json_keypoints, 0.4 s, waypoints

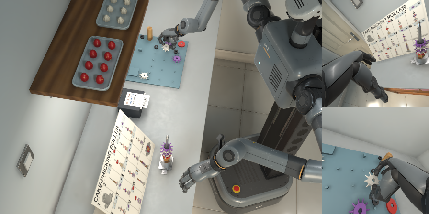R 392 -548 862, 10 9 -99, 53 -85 -2, 14, tips 17 25 108, 26 66 109, 6 44 67, -13 41 60. L 529 301 1050, 1 0 -100, -100 0 -1, 96, tips 17 13 122, 29 -106 123, 6 -107 125, -18 -107 121. Base. Camera 841 836 2437, -16 -53 -83, -96 28 1
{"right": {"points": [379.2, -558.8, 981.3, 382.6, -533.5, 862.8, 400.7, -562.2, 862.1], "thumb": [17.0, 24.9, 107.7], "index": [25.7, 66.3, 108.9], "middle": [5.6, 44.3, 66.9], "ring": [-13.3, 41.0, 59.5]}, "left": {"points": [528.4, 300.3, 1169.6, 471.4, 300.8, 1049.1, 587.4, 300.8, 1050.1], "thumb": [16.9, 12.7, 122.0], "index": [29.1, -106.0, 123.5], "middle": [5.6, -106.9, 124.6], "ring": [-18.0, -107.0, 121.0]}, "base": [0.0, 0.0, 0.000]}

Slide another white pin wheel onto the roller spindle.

{"right": {"points": [424.3, -480.0, 1018.9, 428.5, -460.5, 900.1, 440.9, -476.2, 899.6], "thumb": [18.0, 26.9, 106.7], "index": [24.8, 61.6, 106.9], "middle": [5.6, 44.3, 64.9], "ring": [-13.3, 42.0, 57.5]}, "left": {"points": [529.3, 300.4, 1169.1, 472.2, 300.7, 1048.7, 588.2, 300.8, 1049.6]}}
